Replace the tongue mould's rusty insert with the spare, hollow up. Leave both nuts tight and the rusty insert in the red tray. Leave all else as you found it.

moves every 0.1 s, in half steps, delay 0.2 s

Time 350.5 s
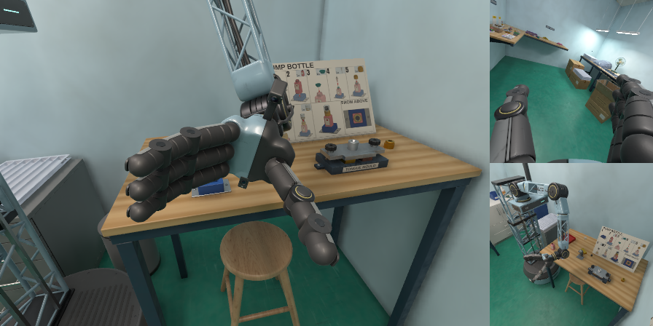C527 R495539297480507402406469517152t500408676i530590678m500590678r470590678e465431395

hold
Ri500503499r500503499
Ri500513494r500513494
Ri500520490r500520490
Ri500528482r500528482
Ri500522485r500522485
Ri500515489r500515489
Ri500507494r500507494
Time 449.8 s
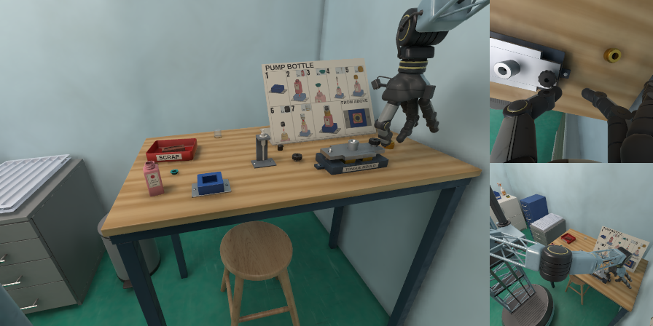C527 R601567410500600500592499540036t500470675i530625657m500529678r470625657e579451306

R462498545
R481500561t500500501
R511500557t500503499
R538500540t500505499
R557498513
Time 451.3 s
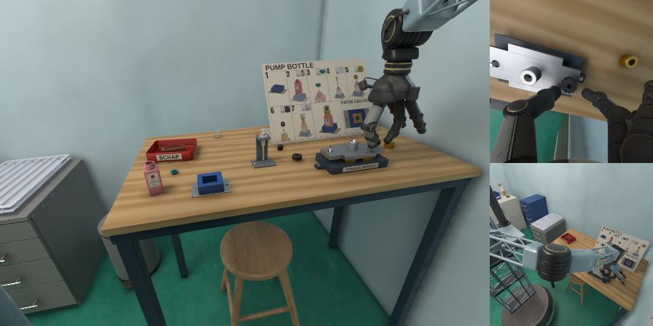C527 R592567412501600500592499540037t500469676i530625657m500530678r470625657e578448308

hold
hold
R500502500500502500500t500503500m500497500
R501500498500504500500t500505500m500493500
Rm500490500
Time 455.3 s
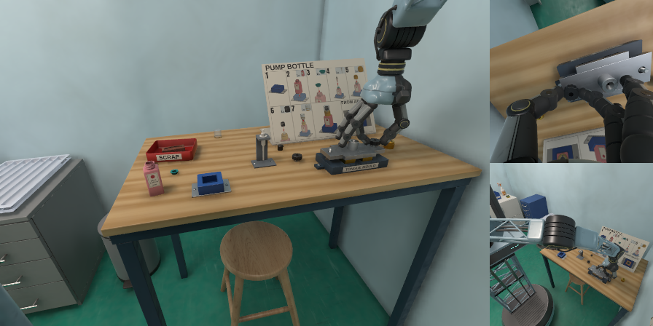C527 R591567412500600500402500520023t500475675i530596676m500522678r470594676e569429322

hold
hold
hold
hold
hold
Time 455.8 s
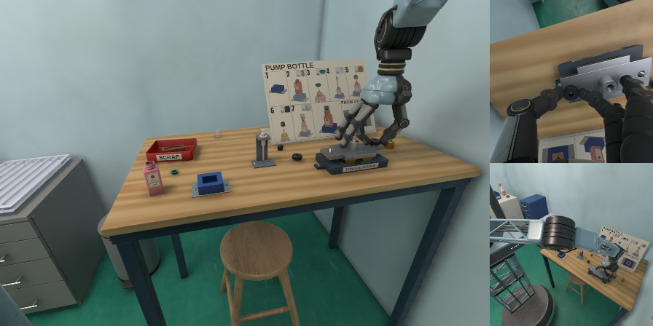C527 R591567412500600500401500510023t500475675i530596676m500522678r470594676e569429321

Rt500515495m500478492
R499500502500496500500t500503499m500495499
Rt500499500m500501500
hold
Rt500499500
Rm500500499
Rt500496500i500504498m500504500r500504498
Rt500495500i500514492m500506500r500513493
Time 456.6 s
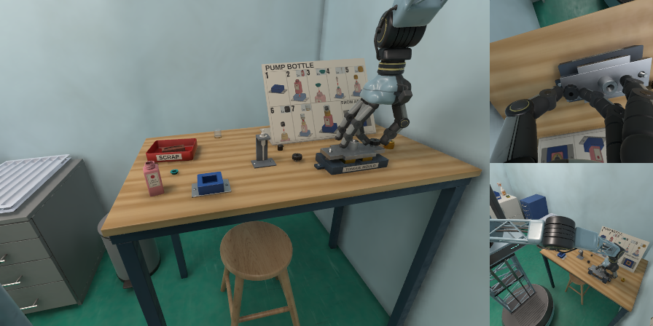C527 R591567413500600500400500509028t500472676i530596676m500524678r470594676e569430321

Rt500494500i500517490m500506500r500517491
R501498498t500498500i500516490m500503500r500521488
R499482497500498500500i500516489r500514491
R496464498500496500500t500501500i500512491r500511492
R480450502500482500500i500509493r500508494
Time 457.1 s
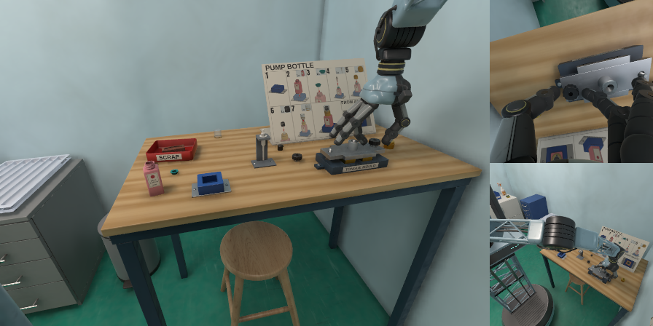C527 R591566413500600500400500508039t500467676i530616665m500530678r470616664e569429321

R457448504500462500500r500506495
R432464506500440500500
R413484507500422500500r500501499
R401498508500410500500i500502498r500504496
R396500511498406499500
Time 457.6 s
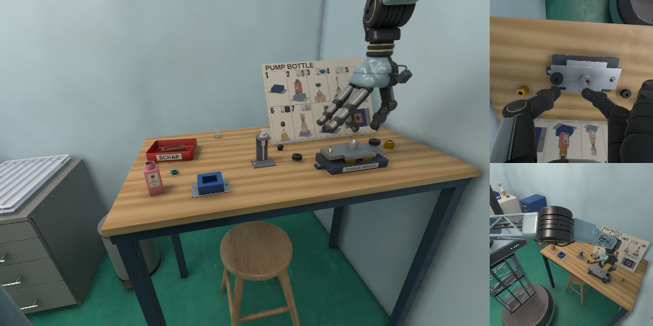C527 R577556414500600501406501465038t500468676i530623658m500530678r470621660e569419319

R394500510498404499500r500504497
R394500510499404502500e485498520
R399508508499410502500r500502498e484504522
R404520507500416500500
R423548507500432500500
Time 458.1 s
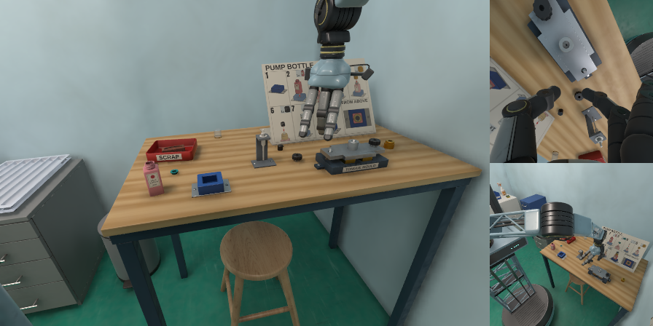C527 R548557416501600500470501405038t500468676i530623659m500530678r470625657e565419324

R448570504499452502500
R473570502499474502500
R491552501
R498526499
hold
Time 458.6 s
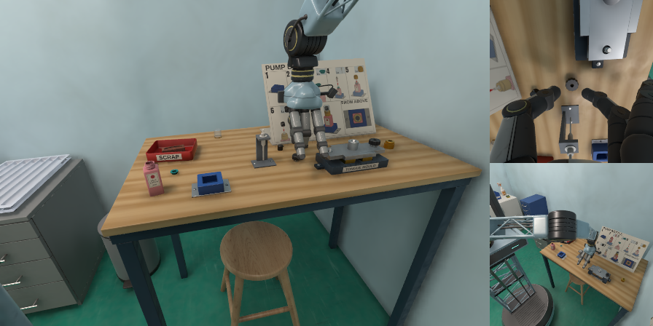C527 R536572417500600500509500400038t500468676i530623659m500530678r470625657e562430331

hold
R500512496
R500526494t500502500i500502498m500499500
R502530496t500505500m500496500
R500524500
